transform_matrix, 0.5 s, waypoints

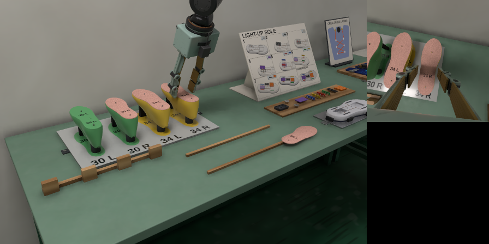R 398 -855 132, 2 -34 -94, -100 -6 0, 70. Camera 1027 97 570, -49 -75 -45, -83 55 0
matrix: 0.059 -0.998 0.020 0.398 -0.938 -0.062 -0.340 -0.855 0.341 0.001 -0.940 0.132; gripper: 0.070

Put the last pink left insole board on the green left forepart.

matrix: -0.213 -0.976 -0.047 0.356 -0.932 0.217 -0.292 -0.792 0.295 -0.018 -0.955 0.152; gripper: 0.063
